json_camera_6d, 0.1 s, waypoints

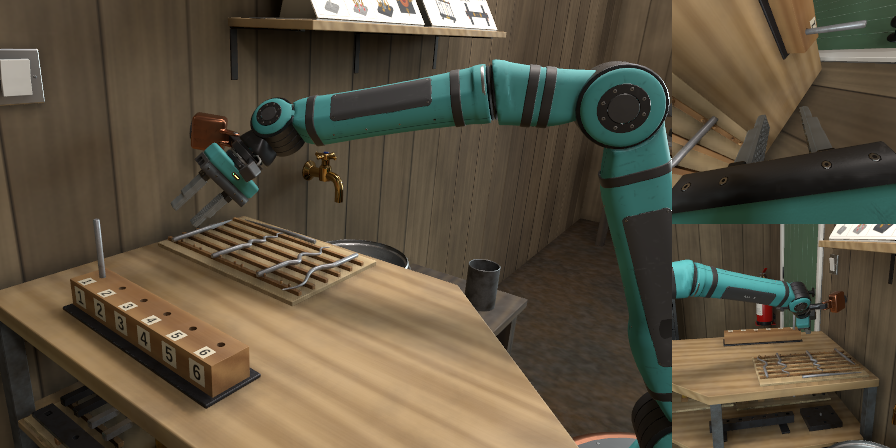R -265 -23 991, -73 68 -3, -52 -58 -63, 40. Base. Camera 1282, 4 -94 -33
{"arm": {"position": [-0.265, -0.023, 0.991], "rotation": [0.442, 0.447, -0.778, -0.517, -0.582, -0.628], "gripper": 0.040}, "base": [0.000, 0.000, 0.000]}

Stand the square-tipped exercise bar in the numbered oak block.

{"arm": {"position": [-0.262, -0.029, 1.053], "rotation": [-0.019, 0.096, -0.995, -0.814, -0.579, -0.041], "gripper": 0.040}, "base": [0.000, 0.000, 0.001]}
